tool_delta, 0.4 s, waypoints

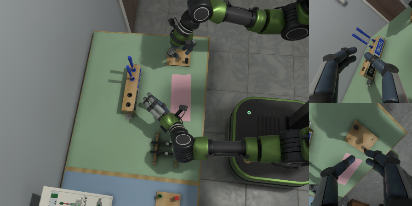R 14 1050 585, 0 100 0, 84 0 54, 24, tips 0 -21 146, 12 19 146, -12 19 146. L -104 1038 391, -62 -3 78, 35 88 32, 18, tips 0 18 146, 12 -17 147, -12 -17 146. Base. Camera 1145, -8 94 34, 100 9 0

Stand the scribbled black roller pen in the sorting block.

R483516525500500500499t500500500i500500500m500499500 L486495442455508564501t500499500i500500500m500500500 B500500500
